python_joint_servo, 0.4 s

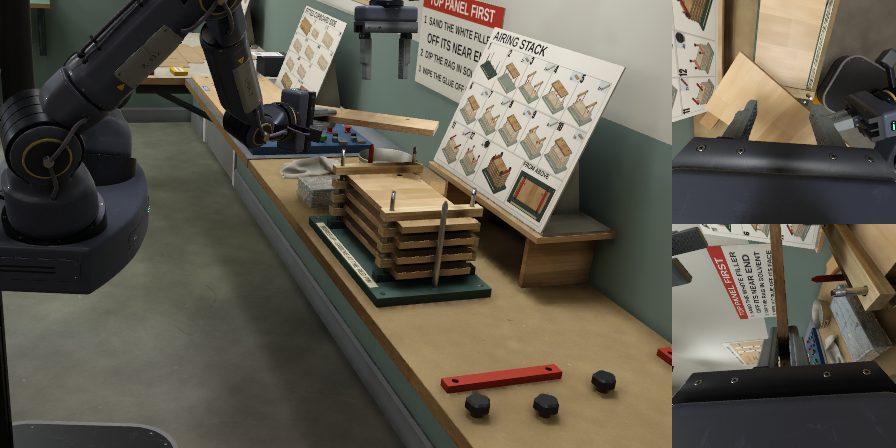R joints -22 49 10 114 -16 -52 71, 512 149 228, 67 73 -10, -4 -10 -99, 12. L joints -12 46 8 42 -18 93 -53, 609 120 328, 6 -14 -99, -94 -35 0, 66. Torso joints 510. Base. Camera 400 -1393 606, 9 93 -36, 100 -6 8
right.servo_j([-0.380, 0.852, 0.172, 1.998, -0.277, -0.900, 1.234])
right.gripper.move(0.012)
left.servo_j([-0.217, 0.794, 0.140, 0.725, -0.316, 1.630, -0.925])
left.gripper.move(0.066)
torso.move(0.510)
base.move(0.000, 0.000, 0.000)

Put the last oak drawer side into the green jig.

right.servo_j([-0.519, 0.800, 0.102, 2.023, 0.258, -1.005, 1.041])
right.gripper.move(0.000)
left.servo_j([-0.217, 0.794, 0.140, 0.726, -0.316, 1.629, -0.925])
